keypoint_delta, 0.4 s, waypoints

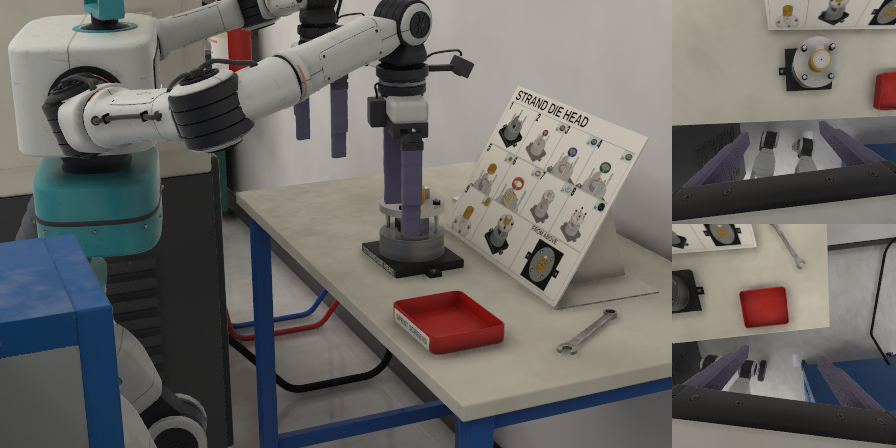R 82 484 1465, 0 100 0, 12 0 -99, 128. L -36 495 1890, 0 100 0, 46 0 -89, 128. Base. Camera 706, -1 32 95, 100 2 0

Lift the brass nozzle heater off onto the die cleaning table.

R498497502502501499502501499 L498499501500499499500500499 B551499480
